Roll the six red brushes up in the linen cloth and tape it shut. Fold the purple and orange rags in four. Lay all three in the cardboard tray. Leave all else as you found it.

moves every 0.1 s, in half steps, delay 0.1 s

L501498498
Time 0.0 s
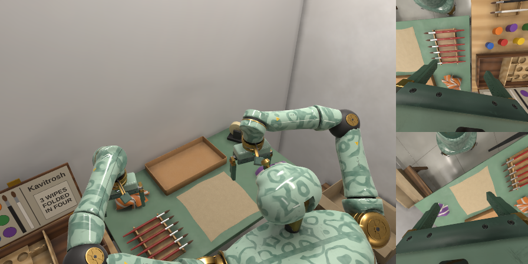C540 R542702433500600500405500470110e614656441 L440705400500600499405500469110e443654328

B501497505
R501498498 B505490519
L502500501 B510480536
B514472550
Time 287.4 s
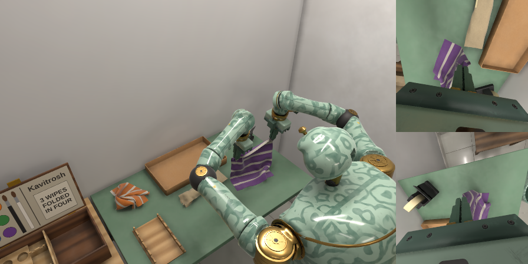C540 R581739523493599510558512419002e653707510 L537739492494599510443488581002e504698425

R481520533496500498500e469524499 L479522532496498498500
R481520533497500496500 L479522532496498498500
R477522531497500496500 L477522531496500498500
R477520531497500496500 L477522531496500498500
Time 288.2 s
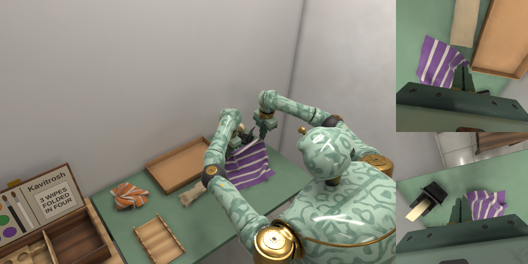C540 R573748534497600504558505419002e641713509 L530748503497600504442495581002e513703431

hold
hold
hold
R501496498500500500500
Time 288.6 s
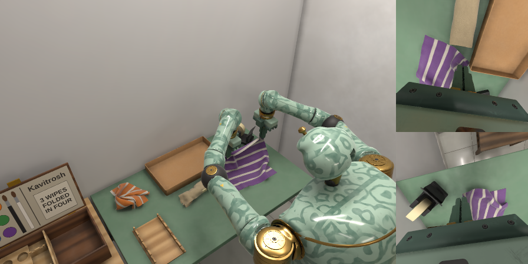C540 R573748534497600505558505419002e641713509 L530747503497600504442495581002e513703431

hold
hold
hold
hold
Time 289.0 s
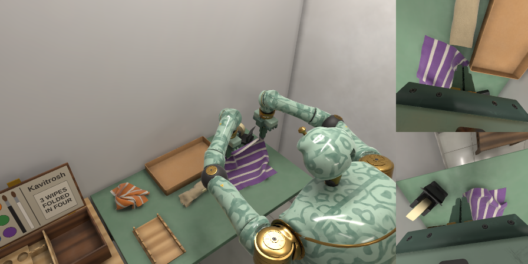C540 R573747534497600505558505419002e641713509 L530747503497600504442494581002e513703431

R499488502 L501496498
R498478504502500501500 L501494498
R497474505 L503494499
R497476505502500501500 L502494501
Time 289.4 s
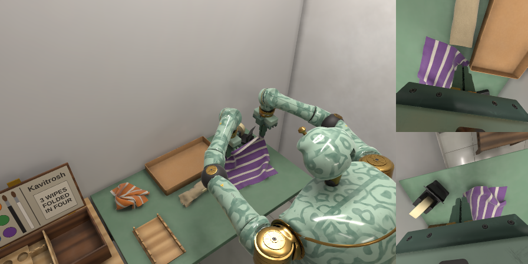C540 R573744535496600505558506419002e640710509 L530747503497600504442494581002e513703431

R498476504502500501500 L502494501
R500474504504500502500 L503494499
R499474506 L503494499
R497476505502500501500 L503494499
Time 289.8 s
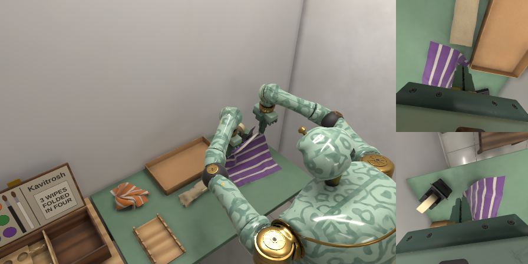C540 R572739536495600507558508419002e639707510 L531746503497600504442494581002e514702431

hold
R500494500
hold
hold
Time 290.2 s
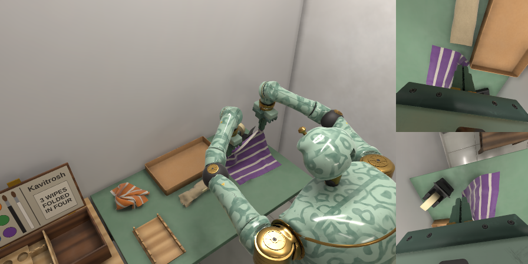C540 R572737536495600507558509419002e639706510 L531745503497600505442494581002e514702431

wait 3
R513510493498502499500 L503500499500502500500
R523520487498506499500 L506502501498506499500
R525526486497508496500 L509504500498508499500
R525526486496508495500 L509504500500506500500
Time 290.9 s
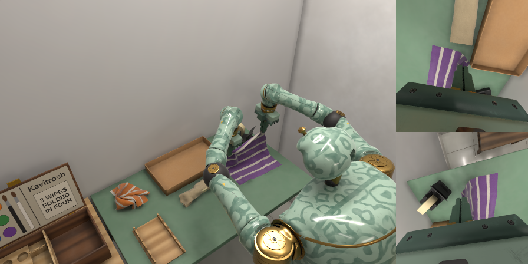C540 R575741534496600506555507417002e643708510 L532746503497600504445495584002e515702432

R524526485495508497500 L507504499500506500500
R524524483496506498500 L508504497498506499500
R525524482497504496500 L511508492496506498500
R522526480496504495500 L512512486496504498500
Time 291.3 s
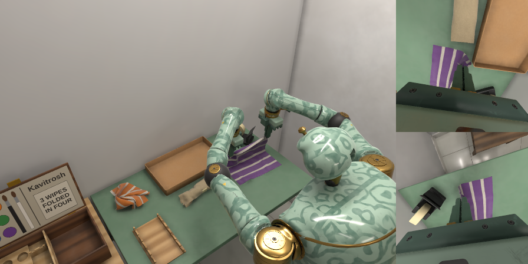C540 R580746531498600504551504414002e648710510 L534747503499600503449497586002e515703432

R519526476493504496500 L512518477495502497500
R519526472493502496500 L515522472495500497500
R520526470494500495500 L516526470492500498500
R519526472494500495500 L513526471492500498500
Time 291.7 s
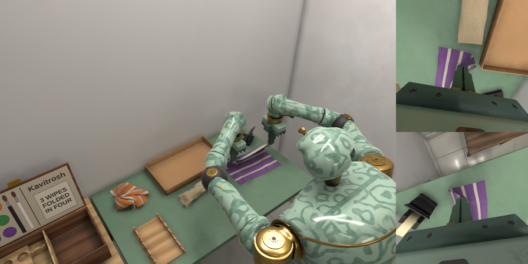C540 R584752525501600499550499413002e652713510 L538752498501600499450501586002e513707431

R517526475e515520497 L512526472495500497500
R516528479 L511528474
R515530481499500497500 L510530476
R514530482496500498500 L508530480498500499500
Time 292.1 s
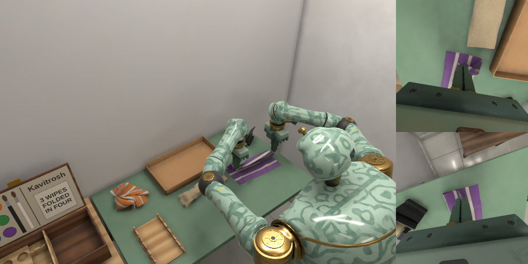C540 R587758520502600497550496414002e656717509 L540758493502600497450503586002e509711428

R511528483 L507528481
R510526485 L508528484497500501500
R508526489503500499500 L505526487499500502500
R508524493 L504524488
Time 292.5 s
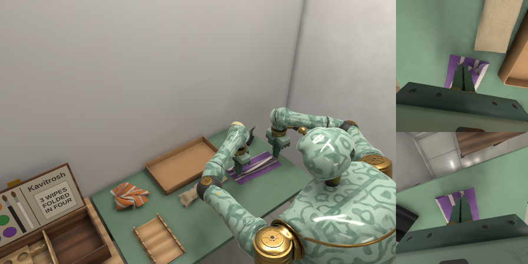C540 R589764517502600496550496414002e658721508 L542765490502600496450504587002e508715427

R506522492 L502522492
R505520494 L502522492502500501500
R505514496502500501500 L501514494
R503504499
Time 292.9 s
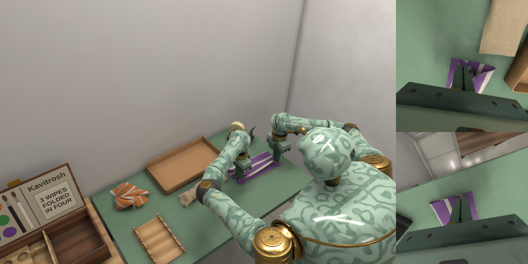C540 R589769516501600497550496414002e659723507 L543769489502600497450503587002e507718426

hold
hold
R502504501503500499500 L499504497501500503500
R503510499504500500500 L500508496503500504500
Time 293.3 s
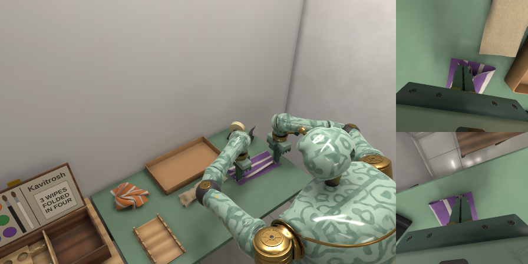C540 R589769516501600498550497414002e660724507 L543769489502600498450503587002e507718426

R503512499504500502500 L501510494503500504500
R502510501504500502510 L501510494504500502510
R503508499503500499506 L501506494502498501506
R503502495 L501500494502498501510
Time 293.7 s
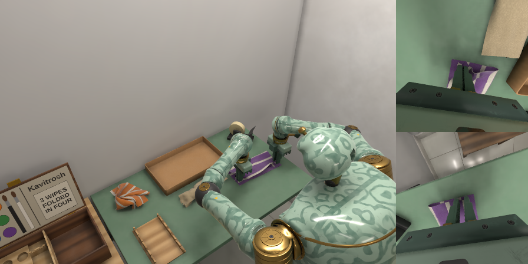C540 R590772516500600500550500414005e661725506 L543771488500600500450500586002e506720425

R504498493502500501507 L503498495
R504498493500500500513 L504500493500502500508
R504500493 L504500493
R503500495500500500506 L504500493500500500506
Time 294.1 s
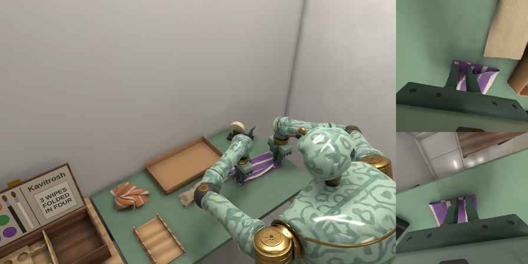C540 R590771514500600500550500414018e661725506 L544771486500600500450500587018e506720424

R504500493 L505498494
R504498493 L505498496
L502500496
hold
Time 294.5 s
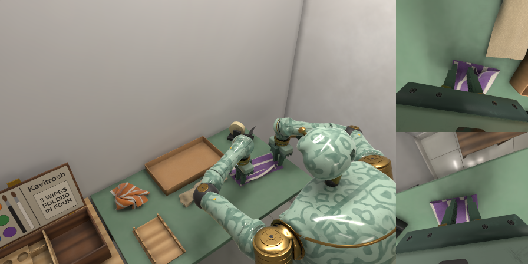C540 R591771513500600500550500414024e662725506 L545771486500600501450500587024e505720424

hold
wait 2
R501488498 L501488498
R501478498 L501476498
R500472500 L500472500
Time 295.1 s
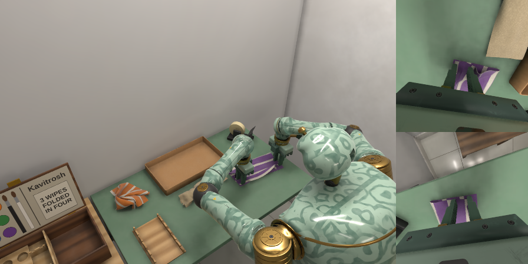C540 R591769513500600500550500413024e662724506 L545769485500600501450499587024e505718424

R500472500 L499474502
R496468503 L495474506500508500500
R494466503 L493476510500516500500
R491462504 L490478515500522500500
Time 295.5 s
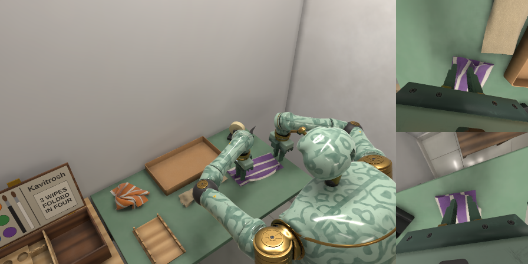C540 R590763514500600500550500414024e661719508 L543764487500600500455500589024e505715425

R489462508 L488478519500524500503
R489462508 L488478519500524500500
R490464506 L487480516500522500500
R494476503 L493488510
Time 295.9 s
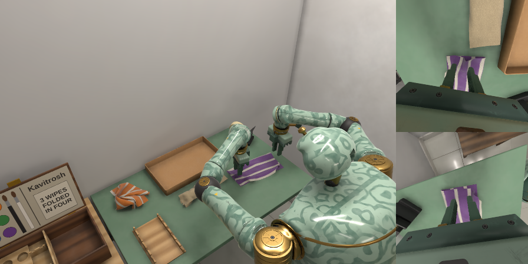C540 R588754516500600500550500413024e658714509 L541759491501600500472500596027e507713427

L498496504502504501500
hold
hold
hold
hold
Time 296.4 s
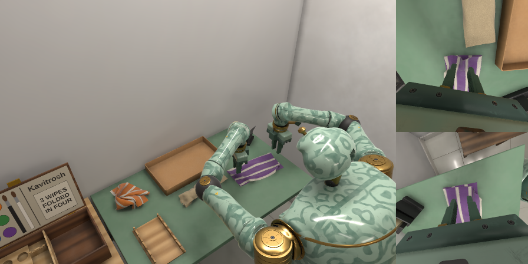C540 R587754516500600500550500414024e658714509 L540759492500600500474500596027e507713427

R493498496500516500503e494502499 L494494490499496502500
R486496493500530500500e488498501 L487488482499494502500
R482496491500534500500 L484486478500494500500
R483496493500536500500 L484488478500492500500
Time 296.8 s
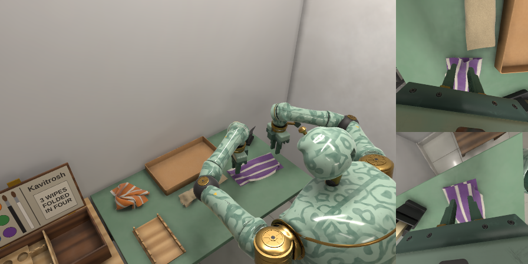C540 R585753515500600500534500406027e655713509 L538757489500600500470500595027e504711425

R483496493500536500500 L485488481500492500500
R484496492500534500500 L485488481498494499500
R484496492500534500503 L486488479498494499500
R484496492500536500500 L486488479500492500500
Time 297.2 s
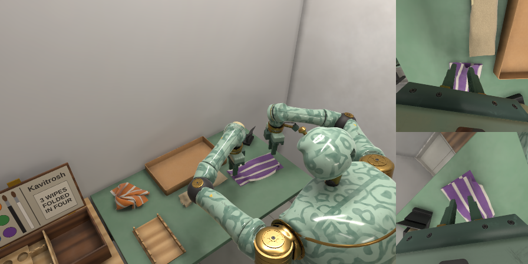C540 R581753514500600500508500400027e652710510 L535755484500600500465500594027e500709421

R484498492499536502500 L485488481500492500500
R484498492499534502500 L485490481500494500500
R484502492500534500500 L483492477500494500500
R482502491500536500500 L482492475500492500500
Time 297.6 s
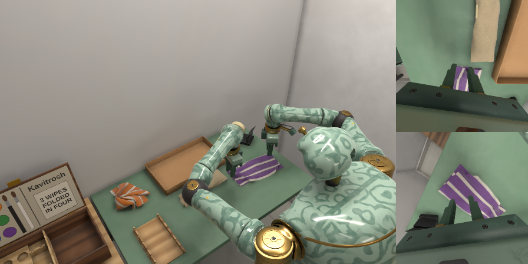C540 R578753512500600500481500402030e649708510 L531753480500600500460499592027e495708417

R481502488500536500500 L483492473500492500500e480500478
R483504489500534500500 L481494472500494500500
R483506489500534500500e482502500 L480496474498494499500
R481506488500536500500 L480496474498494499500
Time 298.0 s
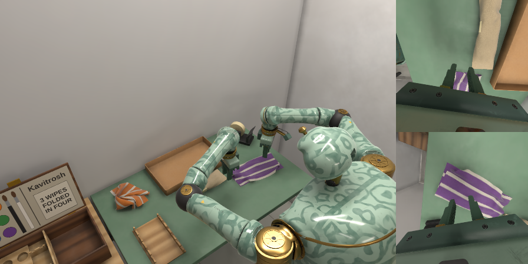C540 R574754510500600500455500411030e645706510 L527752474500600500455500589027e490707412

R481506488500536500500 L481496472500494500500
R481504488499534502500 L481494472500494500500
R483506489499534502500 L481494472500492500500
R483508489500534500500 L482496475500492500500
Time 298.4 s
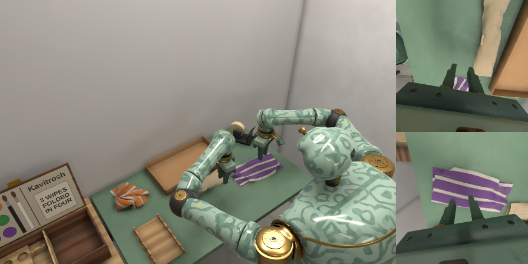C540 R569756507500600500433500426030e642705510 L523751469500600501450499587027e486706406

R483506489500534500500 L480496474498494499500
R481504488500536500500 L479496471497494501500
R481506488500536500500 L481496472499494502500
R485506490500532500500 L483496476500494500500
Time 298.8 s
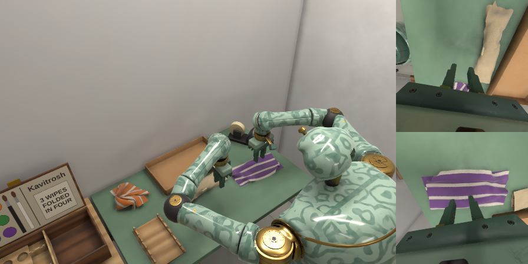C540 R565757505500600500416500446030e637704509 L518750463500600500446500584027e482705400

R490502493500520500500 L490496484
L497498494
hold
hold
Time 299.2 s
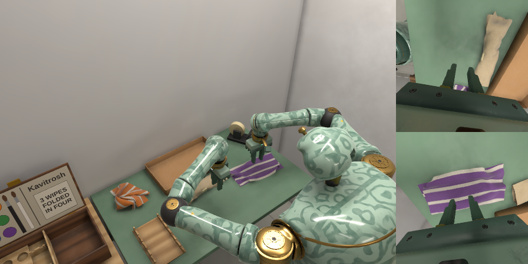C540 R564758504500600500411500454030e636703509 L517750461500600500445500584027e481705398

R502514501
R500528500
R500534500
R501532498
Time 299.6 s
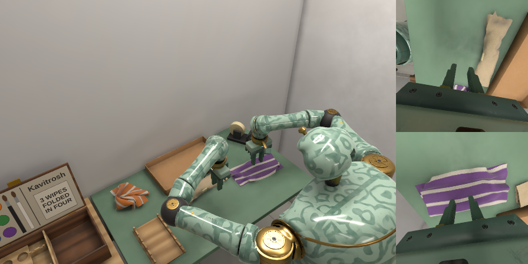C540 R564763505501600500411500454030e636706509 L517750461500600500445500584027e481705398

R501532498
R500532500
R500526500
R502520501
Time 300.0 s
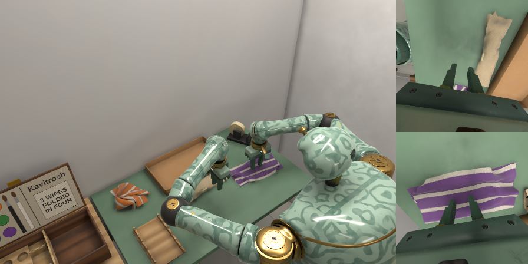C540 R564770505501600500411501454030e636710509 L517750461500600500445500584027e481705398

R500514500
R501508498
R501504498
hold
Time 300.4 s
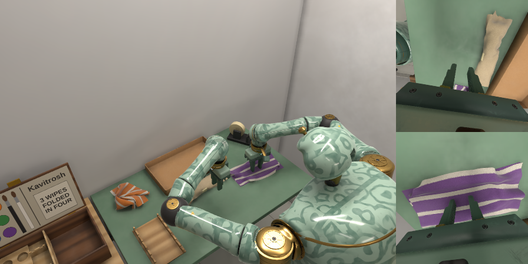C540 R564772505500600500411500454030e636712509 L517750461500600500445500584027e481705398

hold
R500502500
R500504500
hold
hold
R501504498500498500496
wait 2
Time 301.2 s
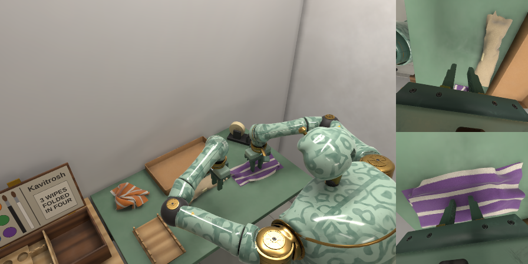C540 R564772505500600500412501453027e636712509 L517750461500600500445500584027e481705398

hold
R500504500499500502496
hold
hold
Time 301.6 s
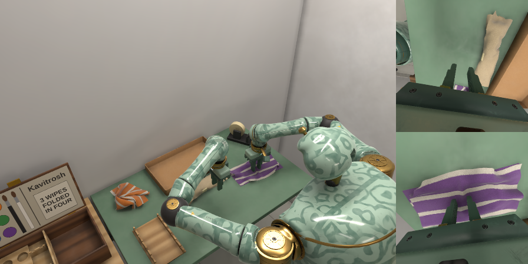C540 R564772505500600500412500453023e636712509 L517750461500600500445500584027e481705398

R503504499500500500495
hold
R500504500
R500504500500500500496
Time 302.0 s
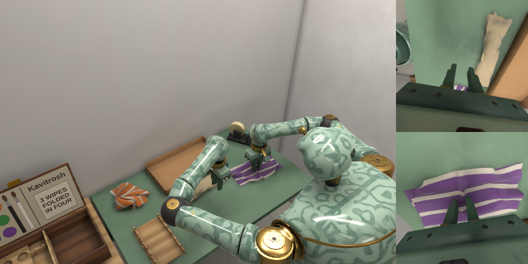C540 R564772505500600500412500453019e636712509 L517750461500600500445500584027e481705398

hold
R501504498500500500495
hold
hold
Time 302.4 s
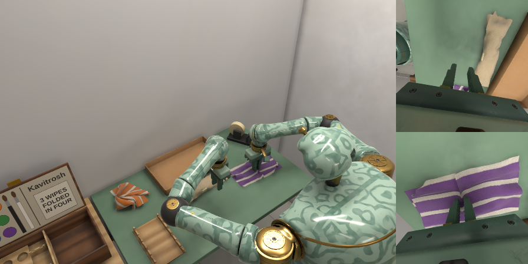C540 R564772505500600500412500453011e636712509 L517750461500600500445500584027e481705398

R501504498500500500497
hold
hold
R500504500500500500497
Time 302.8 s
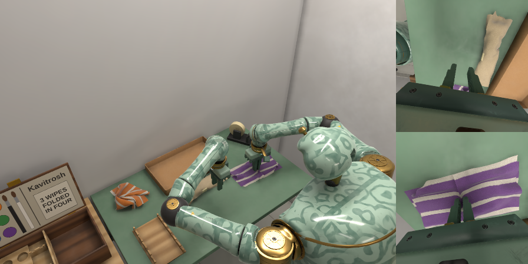C540 R564772505500600500411500453007e636712509 L517750461500600500445500584027e481705398

hold
R503504499500500500505
R503504499500500500495
hold
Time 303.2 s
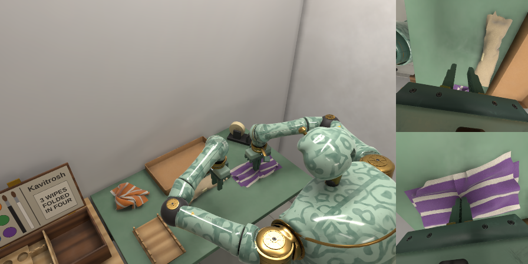C540 R564772505500600500411500453003e636712509 L517750461500600500445500584027e481705398

hold
R500504500
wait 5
R502502501500500500510
R502502501500500500506
hold
